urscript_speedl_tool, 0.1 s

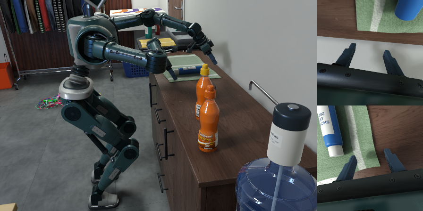R 62 534 1452, 48 87 13, 15 6 -99, 66. L 292 477 1517, 55 83 4, 0 -5 100, 66. Base. Camera 1374, -2 44 90, 100 4 0

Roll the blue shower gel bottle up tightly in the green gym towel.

speedl(in_tool([-0.038, 0.003, 0.069, 0.02, -0.01, -0.02]), a=5) # right
rq_move(103) # right
speedl(in_tool([0.095, -0.075, 0.108, 0.00, 0.00, 0.00]), a=5) # left
rq_move(103) # left
set_base([0.000, 0.000, 0.00])
